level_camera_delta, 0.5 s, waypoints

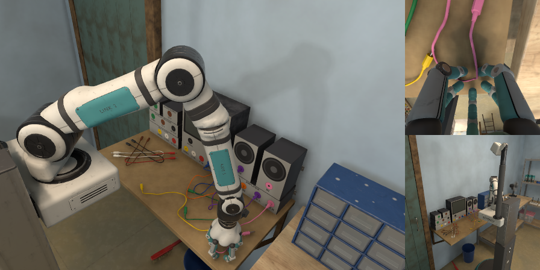R 125 830 542, 0 100 0, -20 0 -98, 38, tips 0 -29 146, 26 -9 147, 15 21 147, -15 21 146, -25 -8 146. Base. Camera 853, 4 55 83, 100 -7 0

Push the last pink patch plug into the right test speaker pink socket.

R499443500500500500499t500502501i499500500m500500500r500501500l500500500 B500500500
